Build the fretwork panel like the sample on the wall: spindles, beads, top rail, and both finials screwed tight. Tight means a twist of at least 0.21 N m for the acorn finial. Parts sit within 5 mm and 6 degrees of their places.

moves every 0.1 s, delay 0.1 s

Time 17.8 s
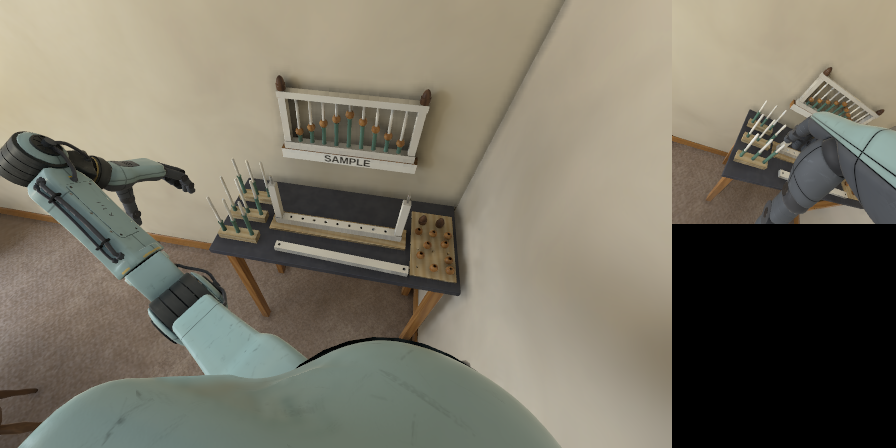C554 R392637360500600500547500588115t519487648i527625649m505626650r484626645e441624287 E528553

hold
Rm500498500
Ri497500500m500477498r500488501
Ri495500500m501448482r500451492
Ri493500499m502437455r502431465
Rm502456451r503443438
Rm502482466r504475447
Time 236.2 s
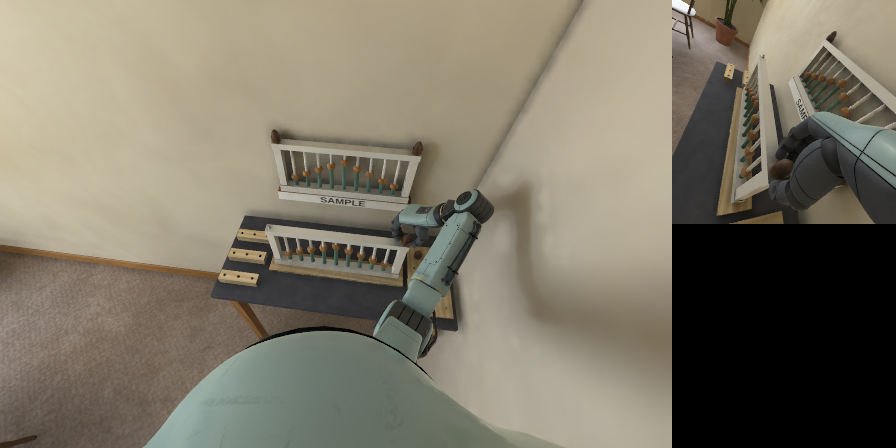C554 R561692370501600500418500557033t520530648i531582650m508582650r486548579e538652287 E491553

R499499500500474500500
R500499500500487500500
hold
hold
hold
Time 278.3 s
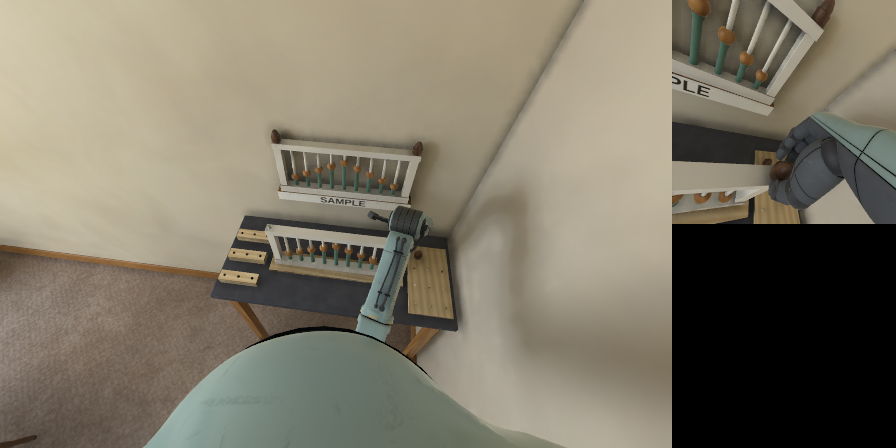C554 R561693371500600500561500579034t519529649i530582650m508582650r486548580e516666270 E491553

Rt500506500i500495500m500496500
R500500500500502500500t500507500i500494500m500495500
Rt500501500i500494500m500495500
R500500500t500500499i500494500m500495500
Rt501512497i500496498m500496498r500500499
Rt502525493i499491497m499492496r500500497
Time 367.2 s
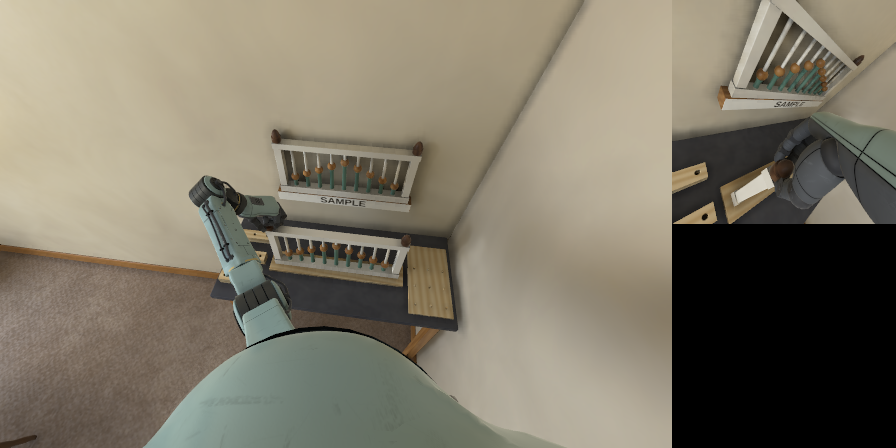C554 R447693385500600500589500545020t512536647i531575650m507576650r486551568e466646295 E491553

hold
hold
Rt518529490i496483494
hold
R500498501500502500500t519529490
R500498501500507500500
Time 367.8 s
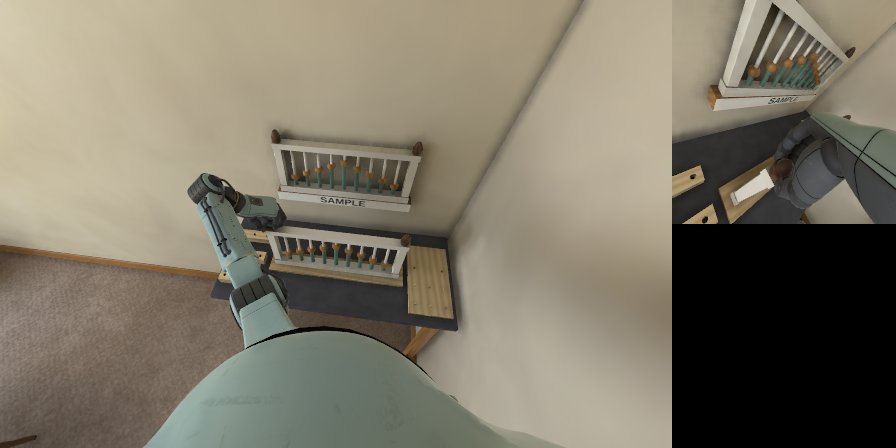C554 R447693385500600500592500538019t513537647i532575650m508575649r486552567e465644297 E491553

R500498501500512500500t520529489
R500498501501514500500
R501498501500513499500
R501498500500508500500
hold
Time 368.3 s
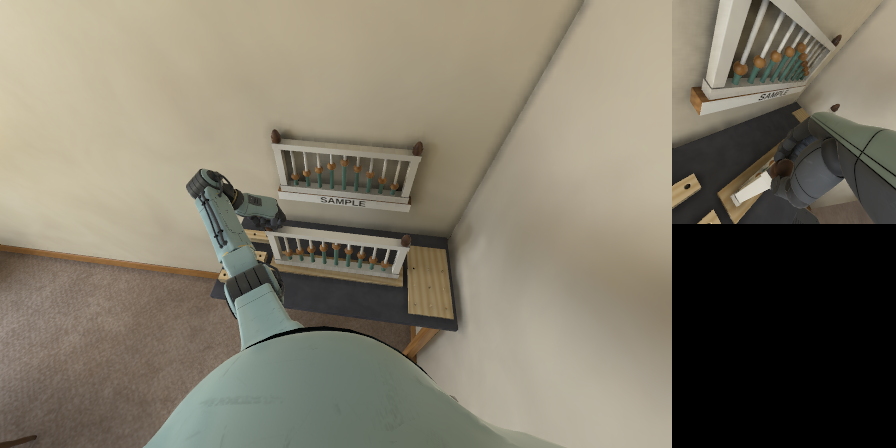C554 R447693385500600500598500522020t522535648i532574650m508576649r486552567e463639301 E491553

hold
R501498499500507500500
R501498499500512500500
R501498499499514500500
R500497497499513500500t501527490i497486495m499484493
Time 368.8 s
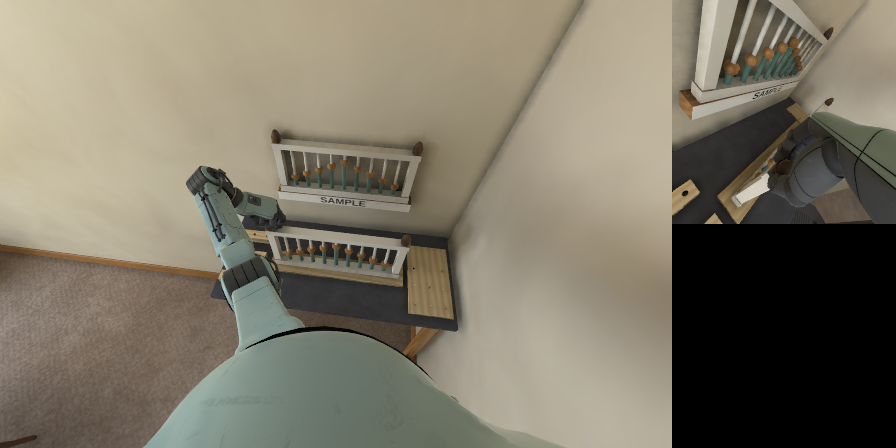C554 R447693386500600501599500512017t529538648i531573649m508576649r486552567e462636304 E491553

R499497496500508500500t492519493m499484493
Rt487511497m500486495
Ri499490497m500487495
R495498494t487510497i499489497m500486495
Rt491509497m500485494
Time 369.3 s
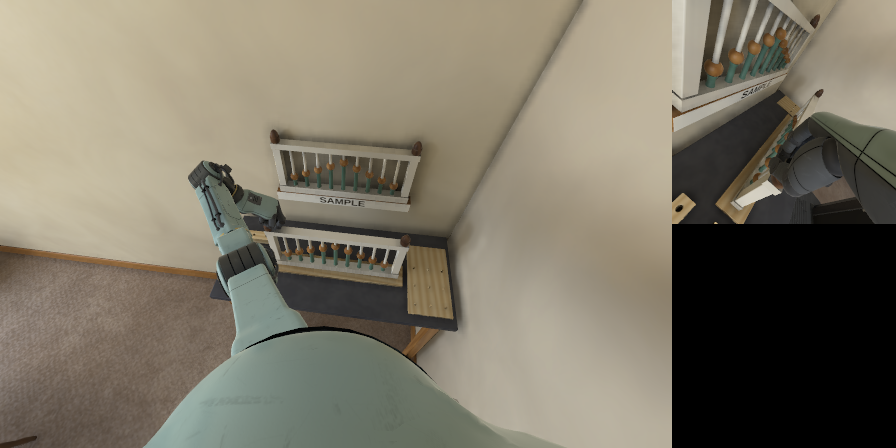C554 R447693386500600501600500499000t537557642i530568648m507572649r486552567e460630307 E491553

Rt490501500i499495498m500491496r500499503
Rt488485504i500506500m500502498r500499506
R495499495t487474507i501512501m500510500r500496509
Rt485470507i501513501m501511500r500497508
Rt485469506i500509501r500499506
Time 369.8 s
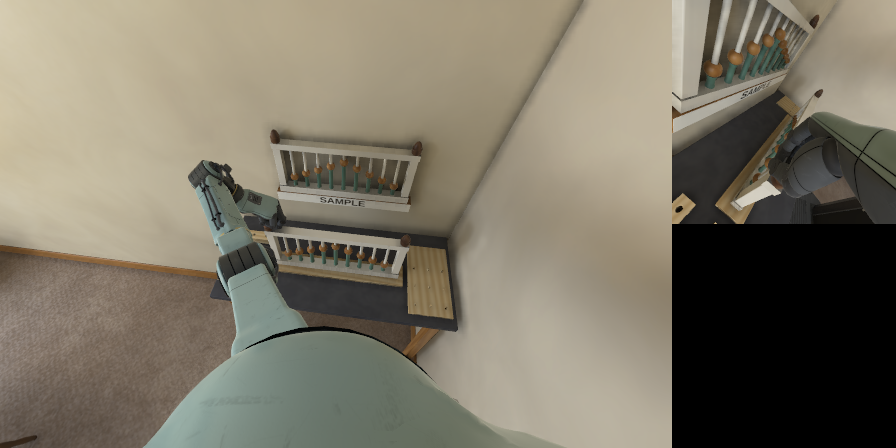C554 R447692386500600501600500499003t536553643i531574649m508576649r486549574e460630307 E491553

Rt484481501m500503500
Rt493497500
R502501501t499505500m500499500
Rt502508500
Rt502505500
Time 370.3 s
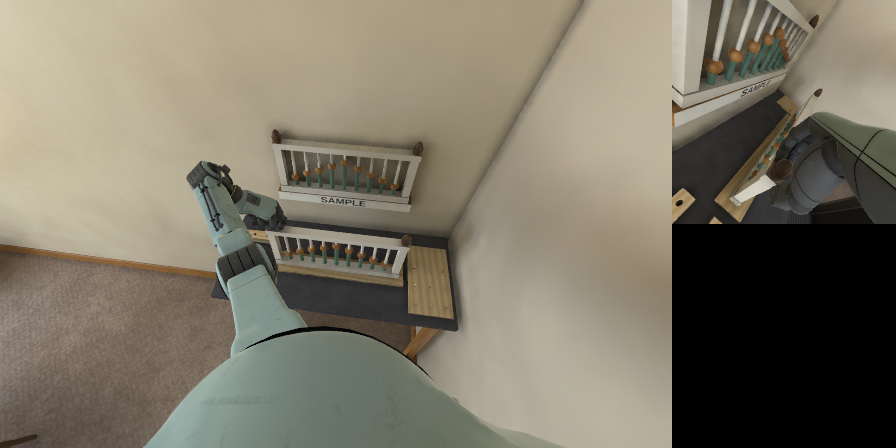C554 R447693386500600500600500500039t517524649i531582650m508583650r486548580e460631308 E491553

hold
R499499499
R499499500500498500500t501501500
R500500500500488500500
R500501500500478500500
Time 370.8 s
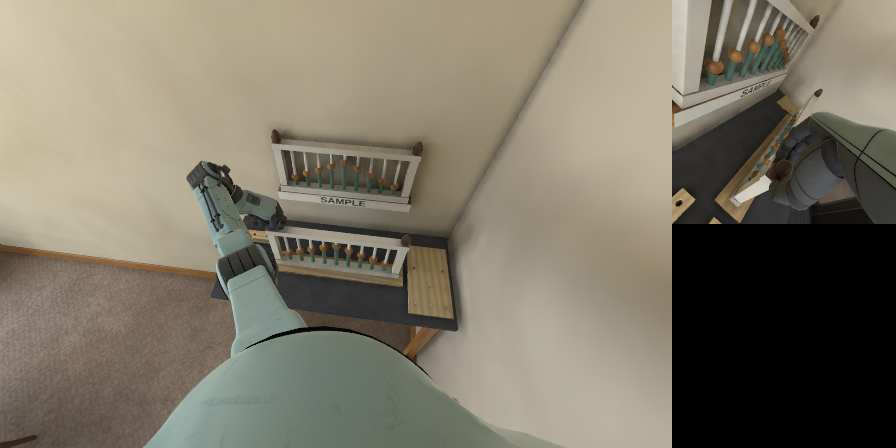C554 R447692386500600500600500501034t519529649i531582650m508582650r486548580e460631307 E491553

R500501499500474500500
R500500499500470500500
R501501500500466500500
R501501500500463500500
R501501500501462501500
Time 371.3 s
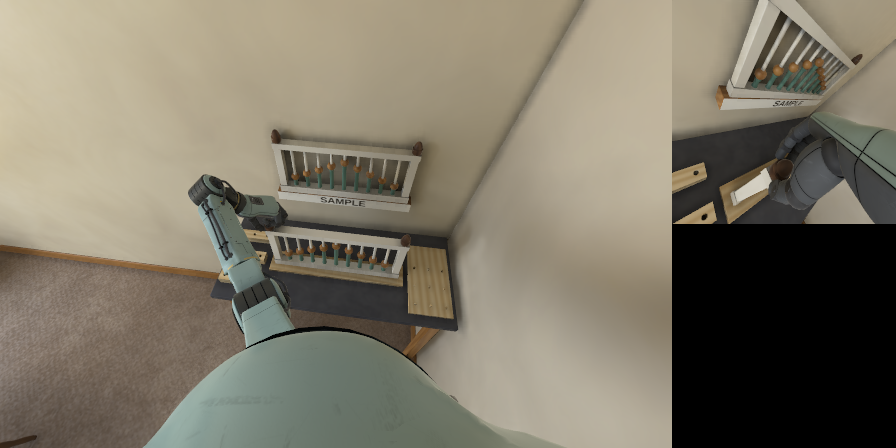C554 R447693386500600499586500551033t520530649i531582650m508582650r486548580e467647294 E491553

R500501500501462501500
R500500500500465500500
R500500500500469500500
R500501500500480501500
R500501500501492501500
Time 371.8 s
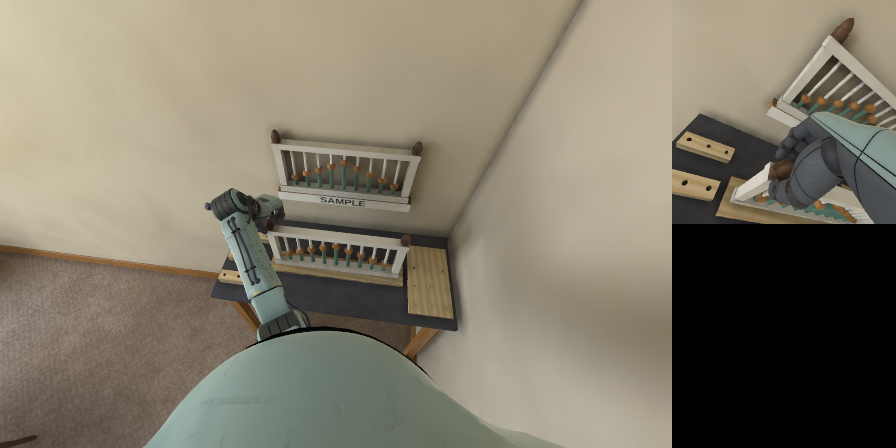C554 R446693386501600500534500594033t520530649i531582650m508582650r486548580e479659283 E491553

hold
hold
R500501500499502500500t500502500i500499500
R501501500499503500500t500505500i500495500m500496500
Rt500506500i500494500m500495500
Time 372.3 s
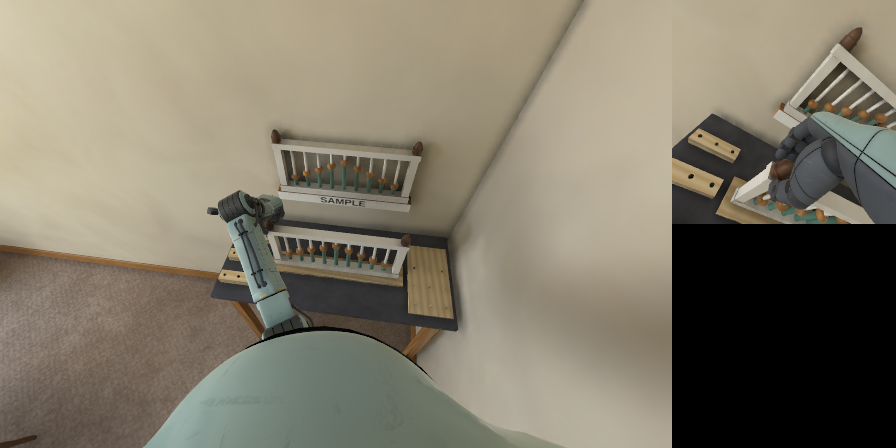C554 R446693386500600500528500596033t520530649i531582650m508582650r486548580e480660282 E491553

Rt500506500i500494500m500495500
Rt500500499i500494500m500495500
Rt500507498i499497499m500498499
R500500500500502500500t501519494i498492497m499493496r500500497
R500499500500504500500t503531489i498487495m499488494r500500496
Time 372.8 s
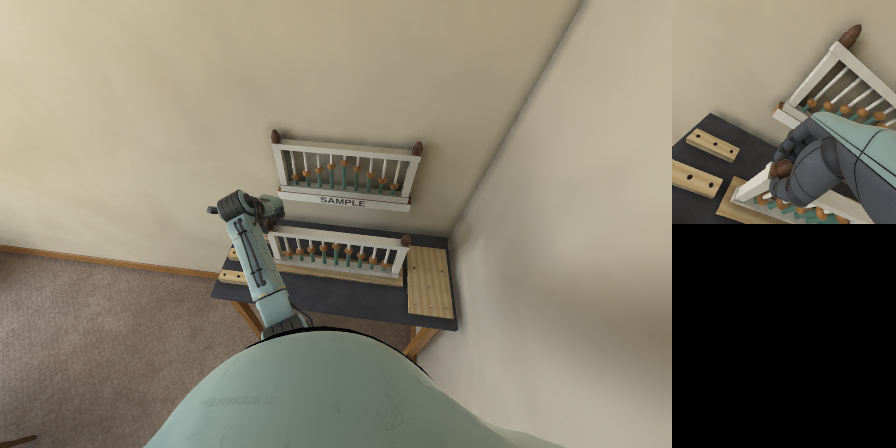C554 R447693386500600500529500596024t520533649i531576651m508577650r486548580e480659282 E491553

R500499500500508500500t504533488i498485495m499486494
R500498500500512500500r500500497
R500498500500513500500t505531489r500500497
R501498501500513500500r500500497
R501498501500514499500r500501497
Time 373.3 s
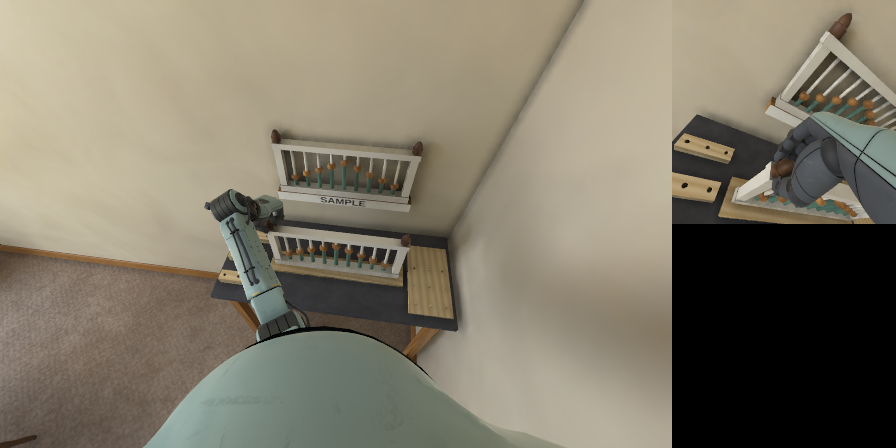C554 R446693385500600500545500589020t516536648i531575650m507577649r486548574e477658283 E491553

R501498500500514499500t509531489r500501497
R502498500500514500500
R502498500499515500500t512530489r500501497
R502498500499515500500
R502498499499514500500t515530489r500501498
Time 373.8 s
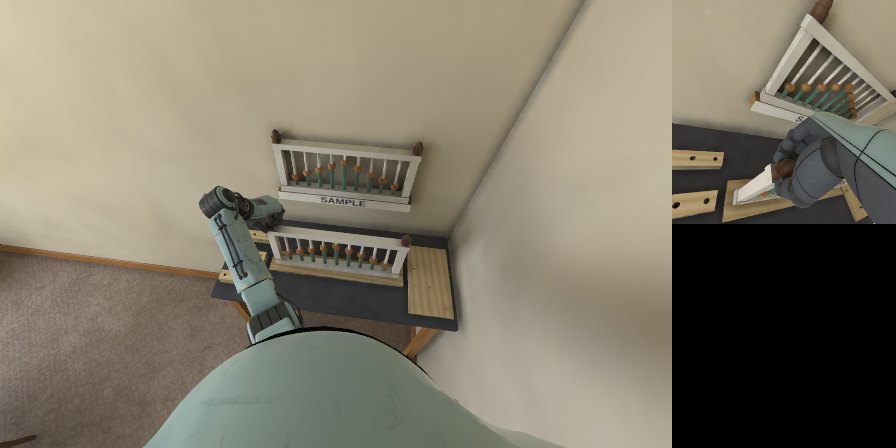C554 R446694385500600501566500575019t512537648i532573649m507577649r486550570e473654287 E491553

R503498499499512500500
R503498498499509500500t518531489m500485494r500501499
R503498498500506500500
hold
Rt520531489
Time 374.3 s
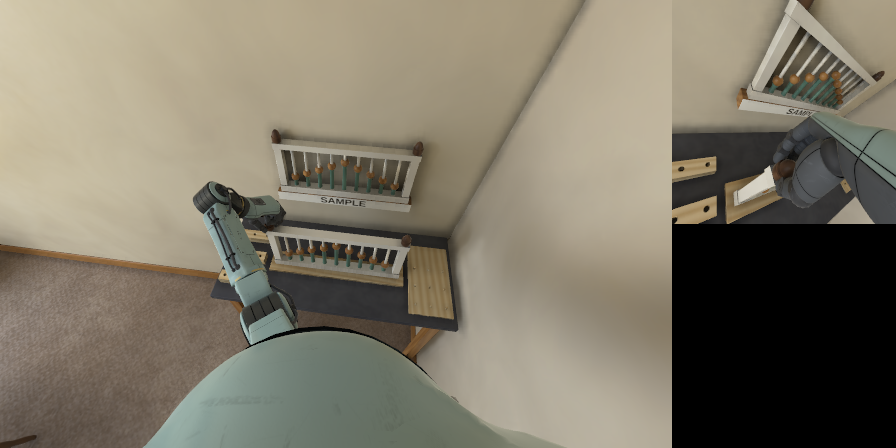C554 R446694386500600501577500563019t511537647i532572649m508578649r486551567e470651290 E491553

hold
R503498498499503500500t521531488i496488495
R503498499499508500500
R503498499499512500500t522531488
R503498498499514500500
